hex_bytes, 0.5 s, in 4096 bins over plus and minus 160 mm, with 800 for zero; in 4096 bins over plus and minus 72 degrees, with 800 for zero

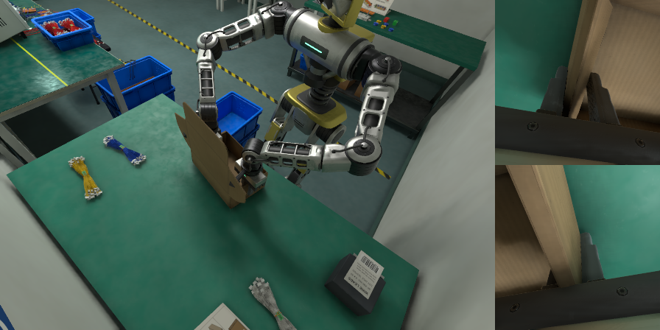R -87 768 648, 0 100 0, -63 0 78, 9. L 66 737 454, 0 100 -1, -63 1 78, 24. Base. Camera 787, 7 79 61, 100 -9 0

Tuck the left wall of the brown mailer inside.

800800800800800800EC880A7A48D87FD7F9809FFF800800800
